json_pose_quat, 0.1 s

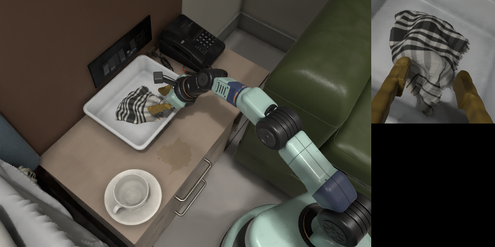R 555 217 64, 45 45 -77, 71 -71 0, 57. Camera 64 370 811, 45 -23 -86, -39 -92 4
{"arm": {"position": [0.555, 0.217, 0.064], "rotation": [0.131, -0.868, -0.360, -0.316], "gripper": 0.057}}

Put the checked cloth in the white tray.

{"arm": {"position": [0.548, 0.211, 0.106], "rotation": [0.132, -0.867, -0.359, -0.319], "gripper": 0.097}}
